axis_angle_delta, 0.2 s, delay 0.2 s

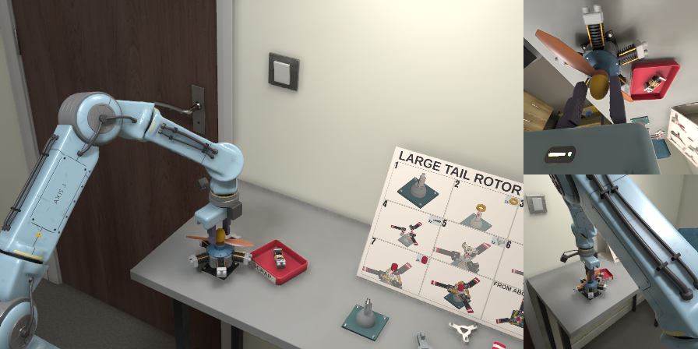R 606 -126 104, 1 0 -100, 98 -18 1, 35. Camera -461 -842 1092, 73 42 -54, 51 -86 2

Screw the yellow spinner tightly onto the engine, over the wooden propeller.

position: -0.4 1.3 0.0; rotation: -0.01 0.00 1.00 50.1
